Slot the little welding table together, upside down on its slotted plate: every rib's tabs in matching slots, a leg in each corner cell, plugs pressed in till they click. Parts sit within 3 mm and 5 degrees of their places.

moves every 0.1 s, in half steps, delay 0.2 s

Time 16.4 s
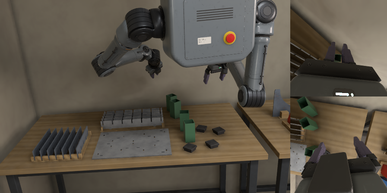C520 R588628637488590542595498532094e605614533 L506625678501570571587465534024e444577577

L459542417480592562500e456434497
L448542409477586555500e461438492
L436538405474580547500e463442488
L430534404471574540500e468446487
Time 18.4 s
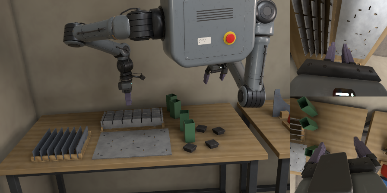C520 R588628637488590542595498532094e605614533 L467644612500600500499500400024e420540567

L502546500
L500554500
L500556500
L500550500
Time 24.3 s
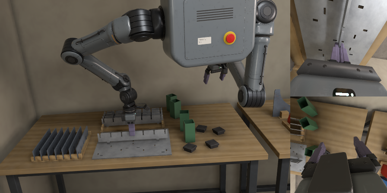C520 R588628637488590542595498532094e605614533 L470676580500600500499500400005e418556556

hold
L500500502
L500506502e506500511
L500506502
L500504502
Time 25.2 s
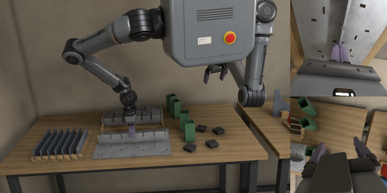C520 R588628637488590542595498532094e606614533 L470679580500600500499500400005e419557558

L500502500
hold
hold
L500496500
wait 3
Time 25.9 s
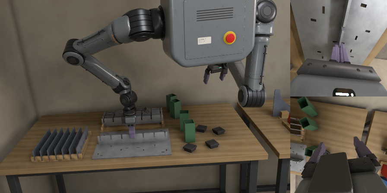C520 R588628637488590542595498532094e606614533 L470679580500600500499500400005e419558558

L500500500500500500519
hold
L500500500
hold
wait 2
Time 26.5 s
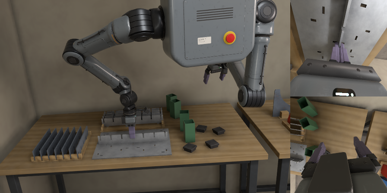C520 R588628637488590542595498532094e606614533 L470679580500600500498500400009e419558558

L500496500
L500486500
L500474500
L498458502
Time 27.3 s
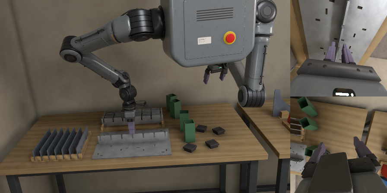C520 R588628637488590542595498532094e605614533 L470671581500600500499500400024e417553556

L495486594
L495488594
L494488590e528492551
L495492582e527490547
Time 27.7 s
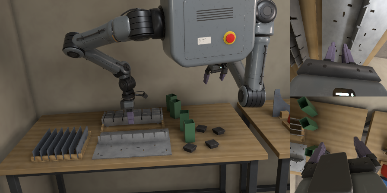C520 R588628637488590542595498532094e606614533 L469664598500600500499500400024e419550564

L495496568
L498504550
L499510534
L499514516
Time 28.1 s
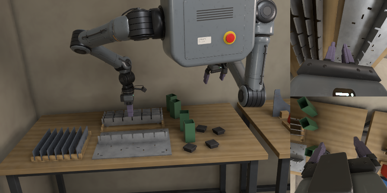C520 R588628638488590542595498532094e606614533 L467662616500600500499500400024e425549574

L499512504
L498508498
L500504498
L500502500
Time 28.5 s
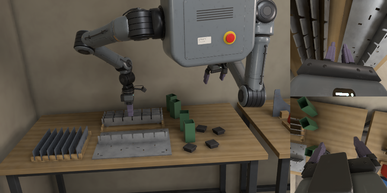C520 R588628637488590542595498532094e606614533 L467665620500600500499500400024e428551577

hold
hold
L500502512
L500502526
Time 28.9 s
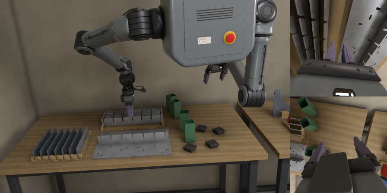C520 R588628637488590542595498532094e606614533 L467665620500600500499500400024e428551576

L502502539500498500500
L501506547
L501524547
L502540539
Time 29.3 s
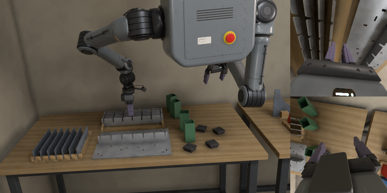C520 R588628637488590542595498532094e606614533 L467666627500600500499500400024e431551579

L503546521
L501542506
L498532500
L498518500
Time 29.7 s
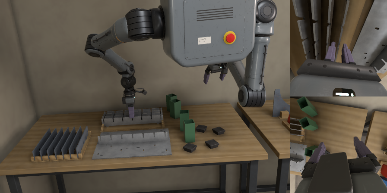C520 R589628637488590542595498532094e606614533 L467675634500600500499500400024e438556585

L500510500
hold
hold
hold
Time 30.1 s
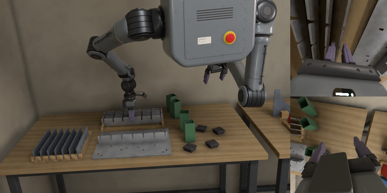C520 R588628637488590542595498532094e606614533 L467678633500600500499500400024e440559585

L500500502500500500476
hold
hold
hold
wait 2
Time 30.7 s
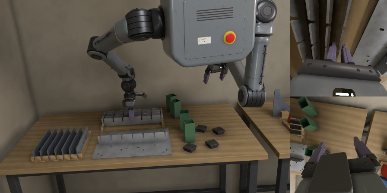C520 R588628637488590542595498532094e606614533 L467678634500600500499500400012e440559586

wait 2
L500486500
L500468498
L499448496
L498438488
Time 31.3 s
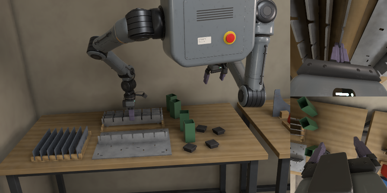C520 R589628637488590542595498532094e606614533 L467678634500600500499500400005e440559585

L500444460
L501454427
L501472403
L500484395
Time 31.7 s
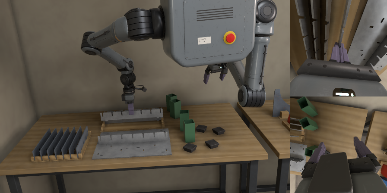C520 R588628638488590542595498532094e605614533 L467667629500600500499500400005e433552582

L502490395
L500490395500502500500
L501490393
L501490393e469488440
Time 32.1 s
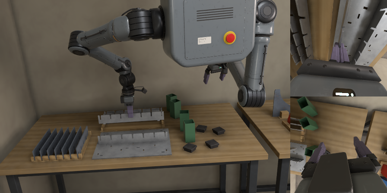C520 R588628637488590542595498532094e605614533 L468663607500600500499500400005e422550568

L501494393
L501502393
L503514393
L502524399
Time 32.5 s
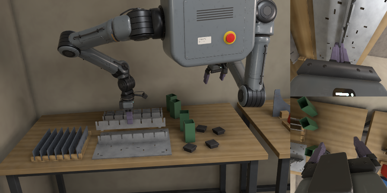C520 R588628637488590542595498532094e605614533 L468661583499600501499501400005e415548554

L500528409
L499528419
L499530441
L500532464
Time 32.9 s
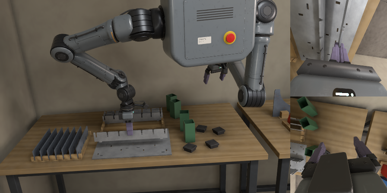C520 R588628637488590542595498532094e605614533 L469667561499600500498500400005e412550541

L501526484
L501516496
L500506500
L498500502
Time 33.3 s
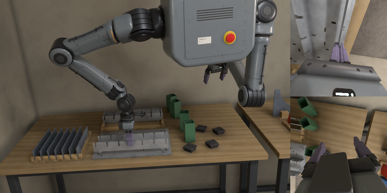C520 R589628637488590542595498532094e606614533 L469674551500600500499500400005e412553538

L498498500
hold
hold
L500500500
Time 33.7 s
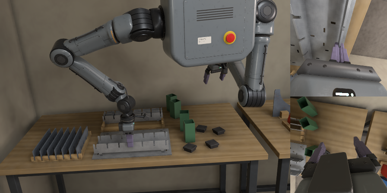C520 R588628637488590542595498532094e606614533 L469676552500600500499500400005e412554538

L500506500e506504515
L500506500e506504515
L500504502e503504505
L498504500
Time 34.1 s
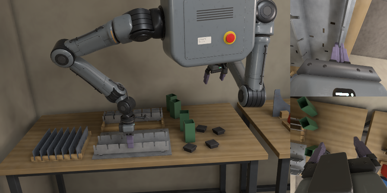C520 R589628637488590542595498532094e606614533 L469677551500600500499500400005e413554540

L500504500
L500504502
L500504500
L498502500
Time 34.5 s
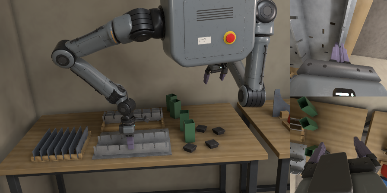C520 R588628637488590542595498532094e606614533 L469679551500600500498500400005e413556541

L498500500
hold
hold
L500496500
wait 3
L500500500500500500519
hold
hold
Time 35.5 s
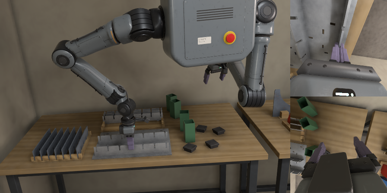C520 R588628637488590542595498532094e606614533 L470679552500600500499500400005e413556541

hold
hold
hold
L498496500
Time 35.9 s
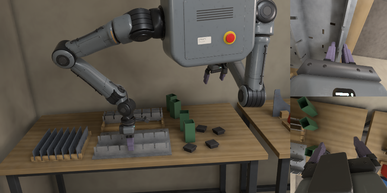C520 R588628637488590542595498532094e606614533 L469679552500600500499500400024e413556541

L498486500
L500472500
L500454502
L499448516
L499454542
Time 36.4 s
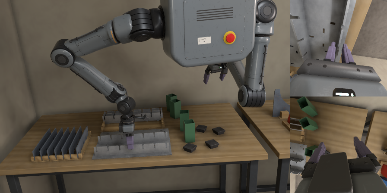C520 R588628637488590542595498532094e606614533 L469676552500600500499500400024e412554539

L499464571
L498480591
L499492599
L500494601e521500572
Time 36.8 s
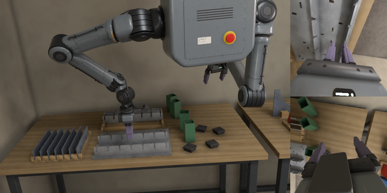C520 R588628637488590542595498532094e606614533 L469666560500600501499501400024e411549540

L498494601e523496570
L498494603
L498494601
L498494601
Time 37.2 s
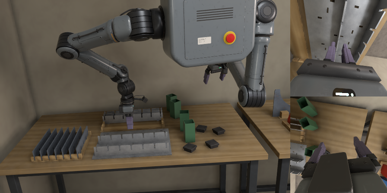C520 R588628637488590542595498532094e606614533 L468664583500600500499500400024e415549555

L499494599
L500492601
L499494597
L499496585
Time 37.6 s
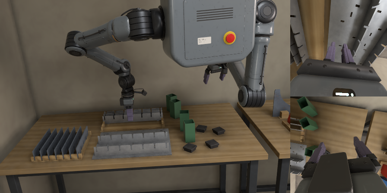C520 R588628637488590542595498532094e606614533 L468663605500600500499500400024e421549567

L499498573
L499506557
L500512538
L499516516
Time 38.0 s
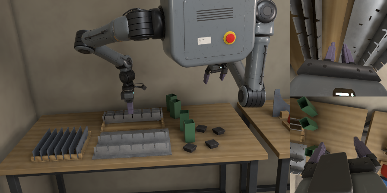C520 R588628637488590542595498532094e606614533 L467662622500600500499500400024e429550578

L499514504
hold
L500504500
hold
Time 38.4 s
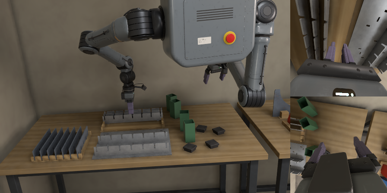C520 R588628637488590542595498532094e606614533 L467665629500600500499500400024e432552581

hold
hold
L498500512
L500502526
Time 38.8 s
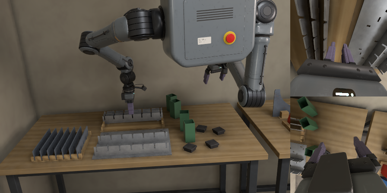C520 R588628637488590542595498532094e605614533 L467666629500600500499500400024e432552581

L502504539
L503508547
L501522547500498500500
L500538538
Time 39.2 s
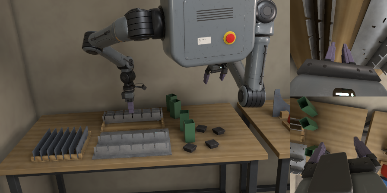C520 R588628637488590542595498532094e606614533 L467666636500600500499500400024e435553584

L501546520
L499544506
L498532500
L500518500
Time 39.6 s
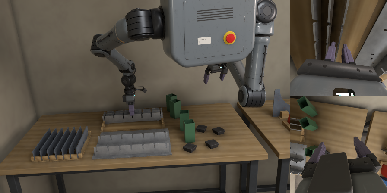C520 R589628637488590542595498532094e606614533 L467675643500600500500500400024e444558589

L500508502
L500504500
hold
hold
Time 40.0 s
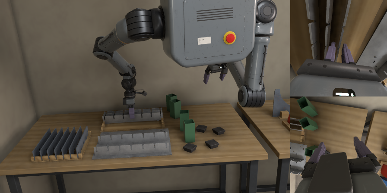C520 R588628637488590542595498532094e606614533 L467678643500600500499500400024e446561590

hold
L500500500500500500476
hold
hold
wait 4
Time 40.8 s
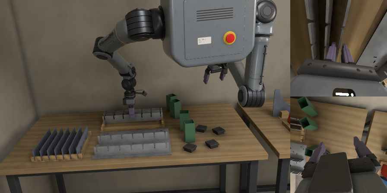C520 R588628637488590542595498532094e605614533 L467679642500600500499500400014e446561590

hold
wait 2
L500486500
L500470498
L499448496
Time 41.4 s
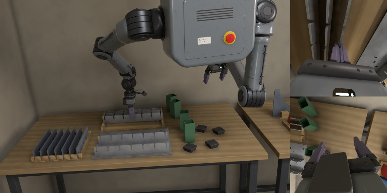C520 R588628637488590542595498532094e605614533 L467679643500600500499500400005e446561590

L498438488
L501450458
L505466428e449474466
L507486404498502500500e448482455
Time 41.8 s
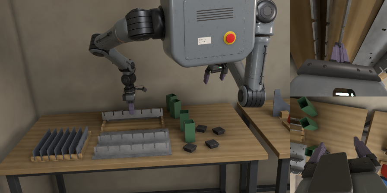C520 R588628637488590542595498532094e605614533 L467670641500600500500500400005e441556588

L508500400e455498452
L509510406e461504453
L507512418e470504461
L502522446e486510475
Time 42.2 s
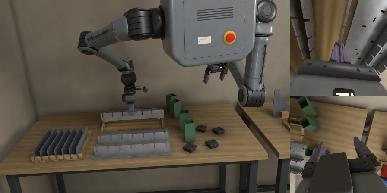C520 R588628637488590542595498532094e605614533 L469667622499600500499500400005e430552578

L501532470e500518490
L502528490e504516499
L500518498e506510503
L500506502
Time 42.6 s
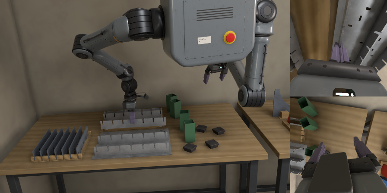C520 R588628637488590542595498532094e606614533 L470672609500600499499499400005e427555573

L500500502
hold
hold
hold
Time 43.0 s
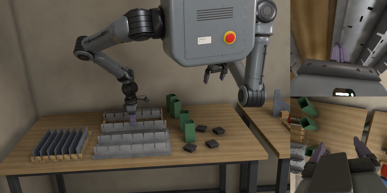C520 R588628637488590542595498532094e606614533 L470676608500600499499499400005e428557573

L498502502
L498508502
L500508500502500500500
L500504500
L498504502
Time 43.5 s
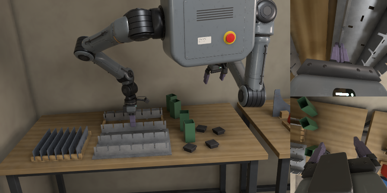C520 R588628637488590542595498532094e606614533 L470677609500600499499499400005e428557573

L500504502
L500504502
L500504500
hold
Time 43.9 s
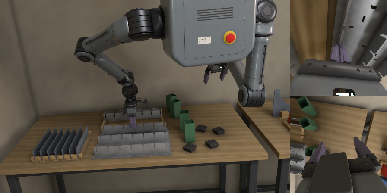C520 R588628637488590542595498532094e606614533 L470679609500600500499500400005e428558573

hold
hold
L500496500
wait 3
L500500502500500500519
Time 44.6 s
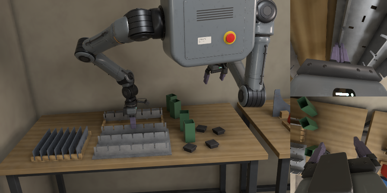C520 R588628637488590542595498532094e606614533 L470679608500600500498500400005e428559573

hold
hold
L500500500
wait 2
L500496500
